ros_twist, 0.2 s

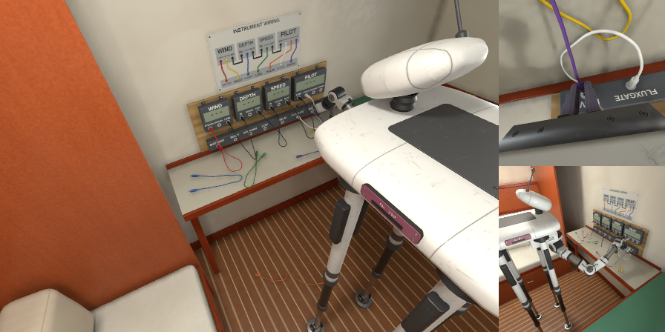R 845 -283 873, 61 1 -79, -1 100 0, 12. Base. Camera -188 524 1705, 69 -24 -68, -42 -90 -11

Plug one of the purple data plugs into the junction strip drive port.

twist: {linear: {x: 0.060, y: -0.006, z: 0.013}, angular: {x: 0.00, y: -0.04, z: -0.04}}
gripper: {position: 0.000}
cmd_vel: {linear: {x: 0.000, y: 0.000}, angular: {z: 0.00}}
